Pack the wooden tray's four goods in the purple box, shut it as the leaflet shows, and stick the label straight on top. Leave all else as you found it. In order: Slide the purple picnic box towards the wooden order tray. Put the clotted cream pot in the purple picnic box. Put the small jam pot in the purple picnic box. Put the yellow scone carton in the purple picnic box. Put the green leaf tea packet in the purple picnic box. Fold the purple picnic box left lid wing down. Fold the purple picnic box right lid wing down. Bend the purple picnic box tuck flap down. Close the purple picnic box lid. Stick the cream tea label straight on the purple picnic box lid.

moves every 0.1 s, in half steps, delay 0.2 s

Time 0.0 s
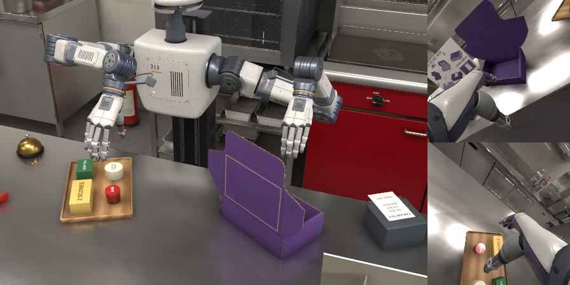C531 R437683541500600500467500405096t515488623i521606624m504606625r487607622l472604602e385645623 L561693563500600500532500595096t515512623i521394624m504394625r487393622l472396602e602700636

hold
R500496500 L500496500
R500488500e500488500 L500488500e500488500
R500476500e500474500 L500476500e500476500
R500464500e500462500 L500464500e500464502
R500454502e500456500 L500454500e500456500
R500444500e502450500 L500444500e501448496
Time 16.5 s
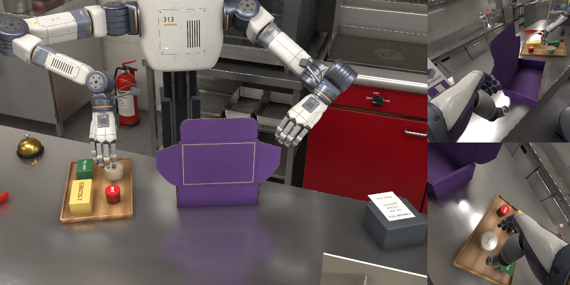C531 R428711574497599517515517403077t515501625i521593626m504593625r488594622l472595607e351634619 L560682557464591520559506581041t515481624i521426625m503426625r488425622l473423610e592674639

L508494426512470519500
L497496417511470521500
L492496414511470521500
L492496412511468521500
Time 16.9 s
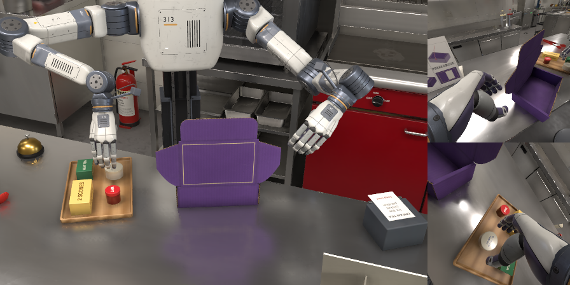C531 R428711574497599517515517403077t515501625i521593626m504593625r488594622l472595607e351634619 L563680543447583519540504592041t515481624i521426625m503426625r488425622l473423610e587670630

L490496413510468519500
L491498424508472516500
L492498438507478514500
L495500460504486509500
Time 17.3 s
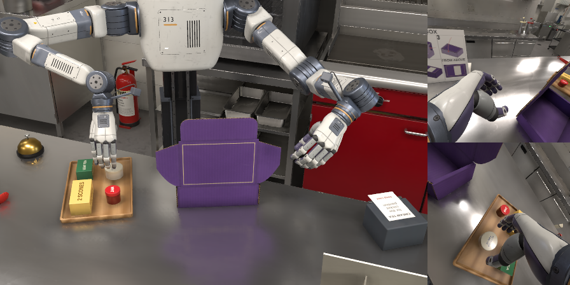C531 R428711574497599517515517403077t515501625i521593626m504593625r488594622l472595607e351634619 L561679526432572513519501598041t515481624i521426625m503426625r488425622l473423610e579663620

hold
L501500496
hold
hold
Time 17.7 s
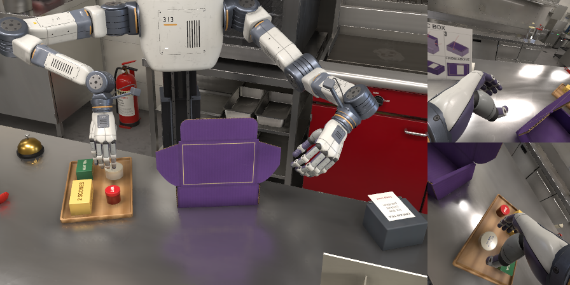C531 R428711574497599517515517403077t515501625i521593626m504593625r488594622l472595607e351634619 L560679520429569510513500599041t515481624i521426625m503426625r488425622l473423610e576660616

R500522498t500503500i500497500m500496500r500496500l501497501
R501542496t500504500i500496500
R502556499r500496500
R502554499t500506500i500498500l500498501
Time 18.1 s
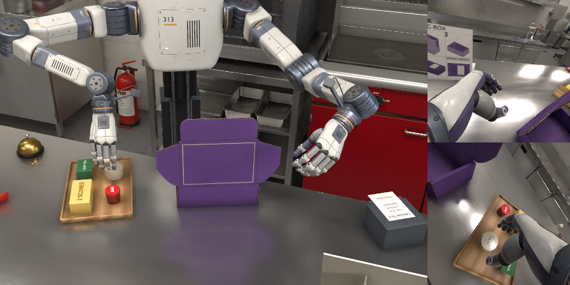C531 R428715573497598517515517403072t515503625i521591626m504590625r488591622l473593608e351635618 L560679520429569510513500599041t515481624i521426625m503426625r488425622l473423610e576660616

R500548500t500499500i500501500
R500536500t500506500i500497500m500497500
R500520500t500498500i500499500m500499500
hold
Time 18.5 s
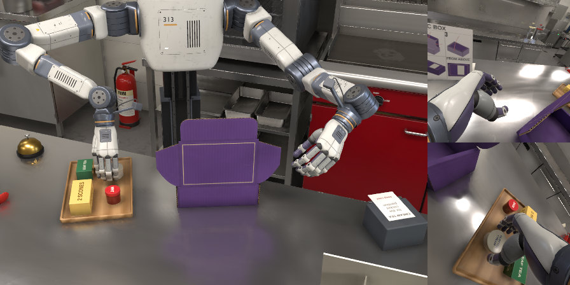C531 R428724573497598517515517403068t515506625i521589626m504589625r488589622l473591608e353639616 L560679520429570510513500599041t515481624i521426625m503426625r488425622l473423610e576660616

Rm500501500
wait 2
Rt500511500i500489500m500488500r500488500l500488501
hold
Rt500510500i500490500m500490500r500490500l500491500
